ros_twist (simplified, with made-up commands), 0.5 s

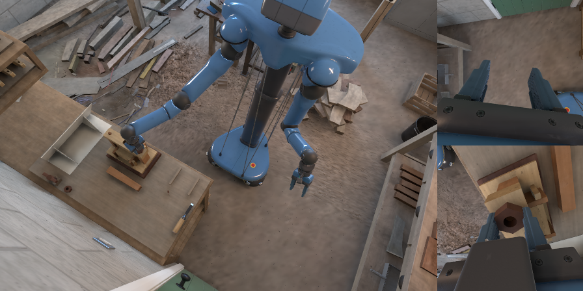R 655 -468 1066, -1 -1 -100, 98 -20 -1, 39. L 419 421 1117, 49 24 -84, -16 -92 -35, 60. Base. Camera 938 150 2443, -36 -16 -92, -50 86 5

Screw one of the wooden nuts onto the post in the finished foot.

right_twist: {linear: {x: -0.002, y: 0.000, z: -0.001}, angular: {x: 0.00, y: -0.02, z: -2.02}}
right_gripper: {position: 0.029}
left_twist: {linear: {x: 0.000, y: 0.000, z: 0.000}, angular: {x: 0.00, y: 0.00, z: 0.00}}
left_gripper: {position: 0.060}
cmd_vel: {linear: {x: 0.000, y: 0.000}, angular: {z: 0.000}}
